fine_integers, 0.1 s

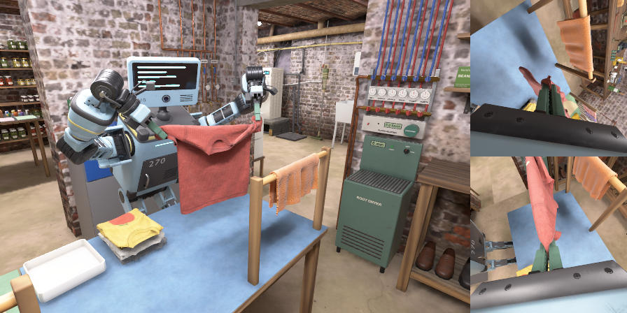R 563 -284 1268, 13 65 -74, 98 -19 1, 5. L 615 134 1270, 43 -37 -82, 56 -60 57, 3. Base. Camera 1307 -733 1478, -65 69 -32, 73 69 1
56334,-28385,126790,-19813,-16471,-7652,455,61548,13396,127040,23910,9698,3632,296,0,0,0

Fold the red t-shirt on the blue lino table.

56324,-28397,126807,-19809,-16470,-7656,675,61532,13424,127082,23909,9706,3642,464,1,-25,-1
